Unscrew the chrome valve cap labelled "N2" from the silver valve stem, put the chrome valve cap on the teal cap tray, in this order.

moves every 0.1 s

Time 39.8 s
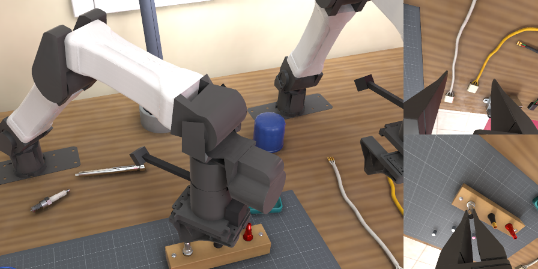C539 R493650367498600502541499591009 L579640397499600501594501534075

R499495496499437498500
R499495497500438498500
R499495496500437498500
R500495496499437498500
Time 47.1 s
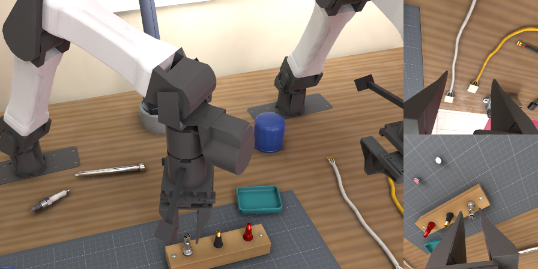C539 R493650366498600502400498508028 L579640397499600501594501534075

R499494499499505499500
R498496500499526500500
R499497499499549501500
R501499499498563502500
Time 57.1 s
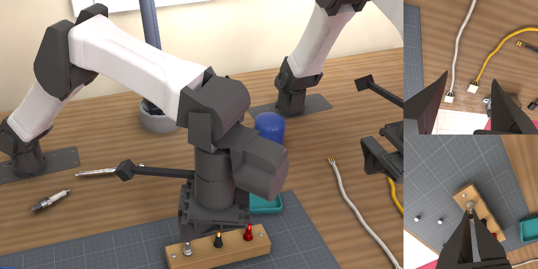C539 R492649367497600502500498600009 L579640397499600501594501534075

R499496496500437497500
R499496496500437498500
R500495496499437498500
R500495497500437498500
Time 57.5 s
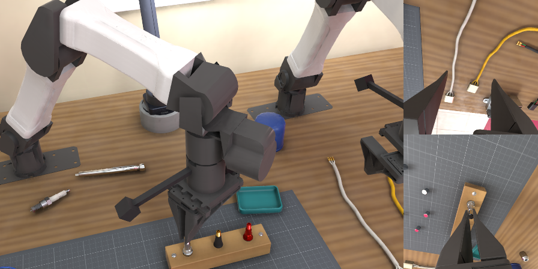C539 R492649366498600502424497565009 L579640397499600501594501534075

R500495497500438498500
R500495497499443498500
R500495498499463498500
R500495499499484498500
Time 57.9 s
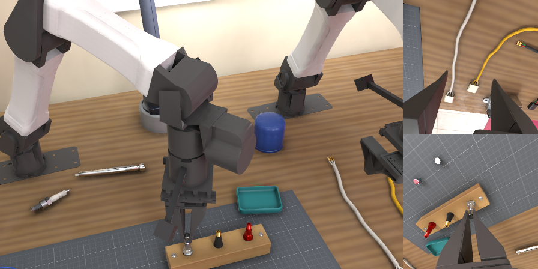C539 R492649366497600502400497508009 L579640397499600501594501534075

hold
hold
R499495499500500498519
hold
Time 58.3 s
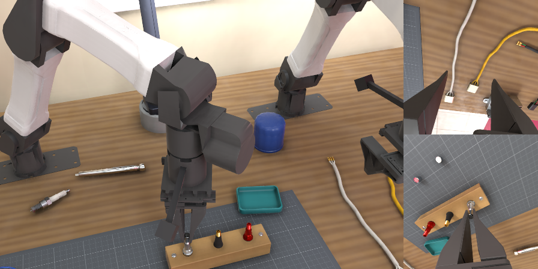C539 R492650366498600502400498507019 L579640397499600501594501534075

hold
hold
R499495499499506499500
R499497500499527500500
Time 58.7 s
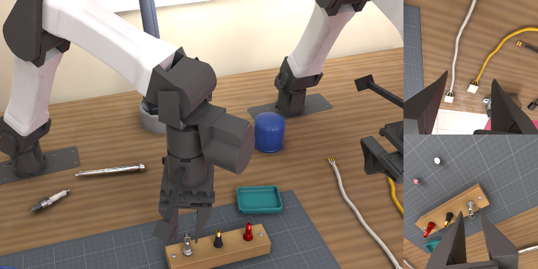C539 R492649366497600502401497513028 L579640397499600501594501534075

R499498500499550501500
R501500500499562501500
R501504502499565502500
R501505503500564503500
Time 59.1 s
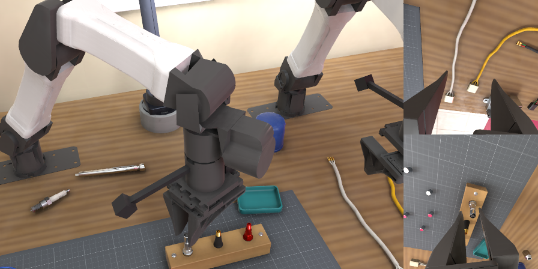C539 R492648366499600501443498582028 L579640397499600501594501534075

R502505504500564502500
R501503502499564502500
R499502501499566502500
R500503500500566502500
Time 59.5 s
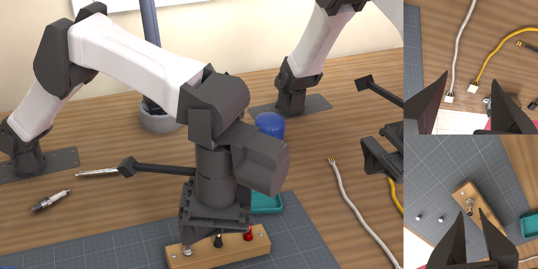C539 R493649367498600501526499596028 L579640397499600501594501534075

R500503500500566502500
R501501500499566501500
R502498500499565500500
R501498501499565500500
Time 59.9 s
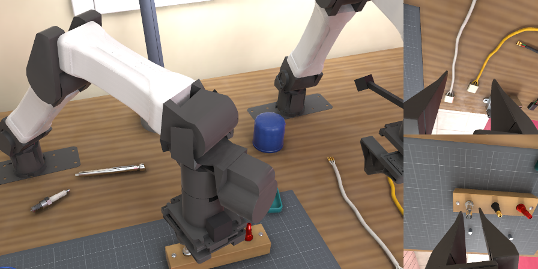C539 R494650368498600502591501541028 L579640397499600501594501534075

R501495500499565500500
R502492498498566499500
R502492496497565499500
R501493496497564499500
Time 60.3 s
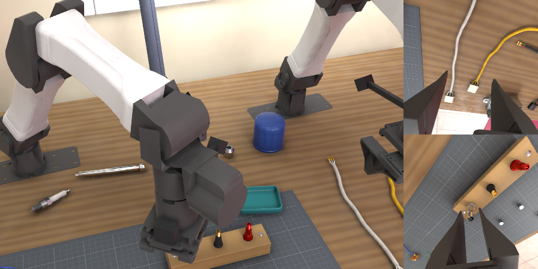C539 R494649368498600502589503455028 L579640397499600501594501534075

R501495497498562500500
R501496497498554500500
R500497498498541499500
R499497498498525499500
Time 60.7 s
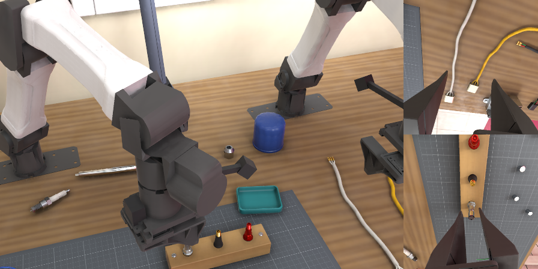C539 R494650367498600502543503410028 L579640397499600501594501534075

R500496499499512499500
hold
R501496500499502499472
hold
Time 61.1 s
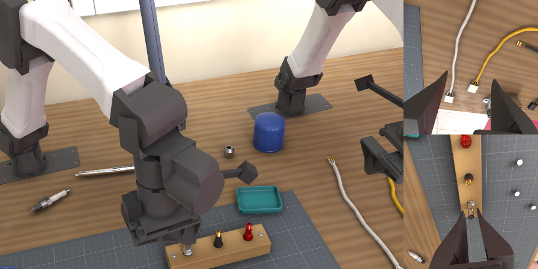C539 R494650367498600502537503407011 L579640397499600501594501534075

hold
hold
R501496500499495498500
R501499501500474499500
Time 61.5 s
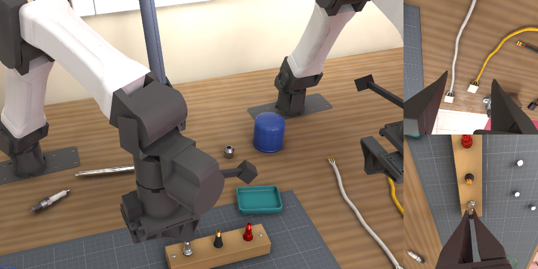C539 R494650367498600502541503409009 L579640397499600501594501534075

R501500502501451499500
R501500503502439499500
R502500503503437498500
R500500501503438498500
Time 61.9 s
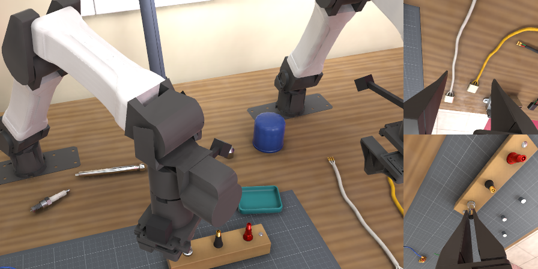C539 R494650368498600503594503466009 L579640397499600501594501534075

R500499500502437499500
R499499499501437499500
R499499498501436498500
R499499498501437498500
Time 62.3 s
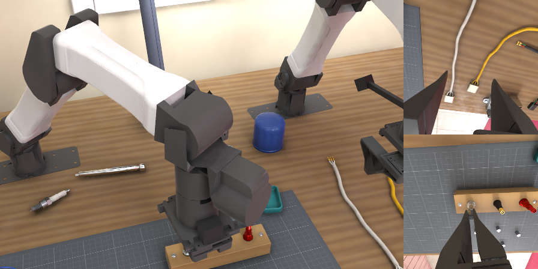C539 R493649368498600503587501550009 L579640397499600501594501534075

R500499497501438498500
R500497496500438498500
R500495496499438497500
R500496497499437497500
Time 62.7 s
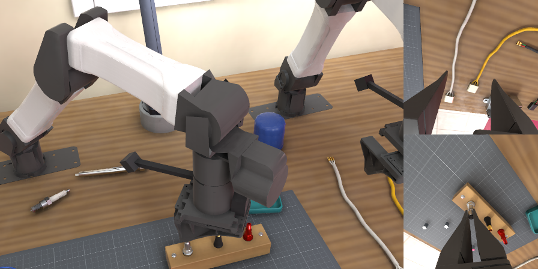C539 R492649367498600502521498598009 L579640397499600501594501534075

R500496497500438497500
R500496497500436498500
R501495497500437498500
R501495498500438498500
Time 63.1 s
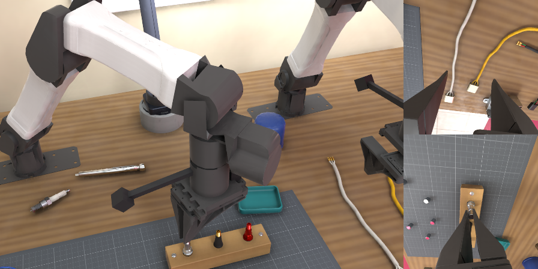C539 R492649366497600503440496580009 L579640397499600501594501534075

R501495498500438497500
R501495498500437497500
R502495499499442497500
R502495500499463498500
